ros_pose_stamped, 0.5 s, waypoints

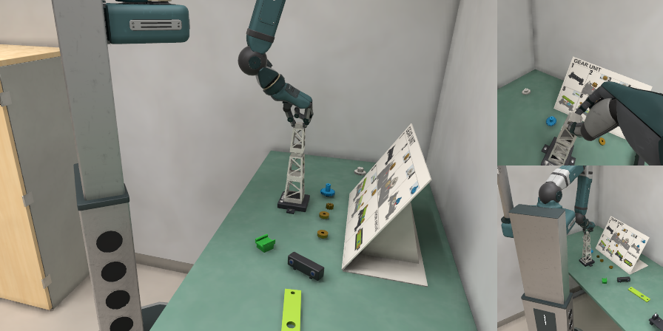R 458 -77 1029, 28 29 -91, 72 -69 0, 8, tips 15 31 124, 16 63 125, 7 45 63. Base. Camera -127 -1017 1355, 38 84 -39, 91 -41 2
pose: {position: {x: 0.4583, y: -0.0767, z: 1.0289}, orientation: {x: -0.900, y: -0.384, z: -0.191, w: 0.081}}
gripper: {position: 0.0081}
thumb: {thumb_x: 0.0154, thumb_y: 0.0309, thumb_z: 0.1242}
index: {index_x: 0.0157, index_y: 0.0628, index_z: 0.1254}
middle: {middle_x: 0.0067, middle_y: 0.0451, middle_z: 0.0633}
base: {forward: 0.0000, left: 0.0000, turn_left: 0.000}

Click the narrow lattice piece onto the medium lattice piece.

pose: {position: {x: 0.4577, y: -0.0769, z: 1.0143}, orientation: {x: -0.900, y: -0.384, z: -0.191, w: 0.081}}
gripper: {position: 0.0000}
thumb: {thumb_x: 0.0163, thumb_y: 0.0437, thumb_z: 0.1206}
index: {index_x: 0.0174, index_y: 0.0507, index_z: 0.1219}
middle: {middle_x: 0.0067, middle_y: 0.0451, middle_z: 0.0632}
